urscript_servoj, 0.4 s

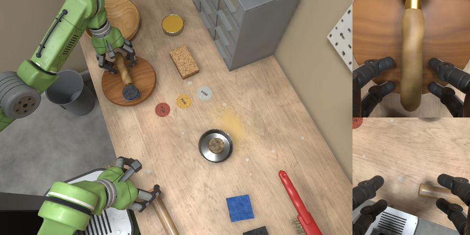R joints -23 -40 90 82 125 140 -142, 447 -50 129, 37 13 -92, 35 -94 0, 69, tips 18 -43 146, 18 42 147, -18 42 147, -18 -42 146. L joints 27 -6 79 39 75 -151 40, 497 354 44, 5 -19 -98, -100 0 -5, 43, tips 18 29 146, 18 -30 147, -18 -30 146, -18 32 146. Torso joints 685. Camera 549 -166 823, 6 33 -94, 93 -36 -7
servoj([-0.3954, -0.6952, 1.5708, 1.4343, 2.1773, 2.4470, -2.4838]) # right
rq_move(116) # right
set_thumb([0.018, -0.043, 0.146]) # right
set_index([0.018, 0.042, 0.147]) # right
set_middle([-0.018, 0.042, 0.147]) # right
set_ring([-0.018, -0.042, 0.146]) # right
servoj([0.4707, -0.1005, 1.3799, 0.6748, 1.3005, -2.6278, 0.6947]) # left
rq_move(168) # left
set_thumb([0.018, 0.029, 0.146]) # left
set_index([0.018, -0.030, 0.147]) # left
set_middle([-0.018, -0.030, 0.146]) # left
set_ring([-0.018, 0.032, 0.146]) # left
set_torso([0.685])

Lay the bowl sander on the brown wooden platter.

servoj([-0.3955, -0.6960, 1.5718, 1.4345, 2.1766, 2.4478, -2.4843]) # right
rq_move(115) # right
set_thumb([0.018, -0.042, 0.146]) # right
servoj([0.4794, -0.1074, 1.4255, 0.6456, 1.3252, -2.6492, 0.7127]) # left
rq_move(152) # left
set_thumb([0.018, 0.035, 0.147]) # left
set_index([0.018, -0.036, 0.147]) # left
set_middle([-0.018, -0.035, 0.146]) # left
set_ring([-0.018, 0.048, 0.147]) # left
